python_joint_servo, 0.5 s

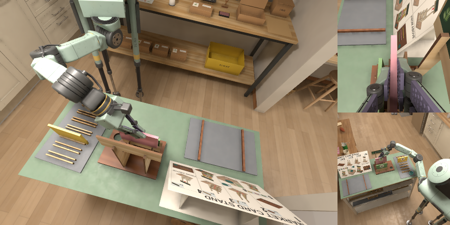R joints 41 101 -67 77 -66 78 -25, 849 123 248, 26 60 -76, 92 -40 0, 9. Torso joints 619. Base. Camera 1077 134 762, -49 17 -85, 16 98 10
arm.servo_j([0.715, 1.765, -1.168, 1.343, -1.152, 1.355, -0.428])
arm.gripper.move(0.009)
torso.move(0.619)
base.move(0.000, 0.000, 0.000)

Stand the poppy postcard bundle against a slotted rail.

arm.servo_j([0.713, 1.741, -1.185, 1.349, -1.170, 1.331, -0.437])
arm.gripper.move(0.006)
